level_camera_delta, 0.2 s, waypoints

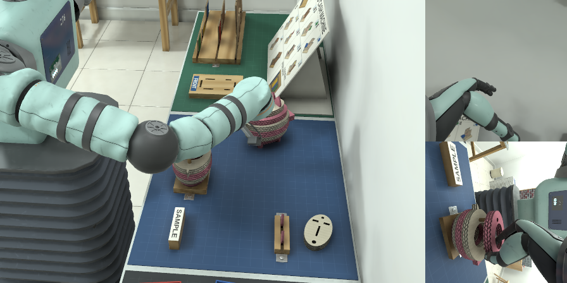R -33 748 991, -8 83 55, -99 -1 -12, 6, tips 13 26 105, 13 52 106, 6 37 59. L 55 360 1289, 22 44 -87, -97 17 -16, 81, tips 13 10 103, 18 -89 104, 3 -89 105. Base. Camera 877, -1 61 79, 100 2 0

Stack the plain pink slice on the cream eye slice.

R500514500500500500494t500503499i500497500m500500500 L500500500500500500500 B500500500
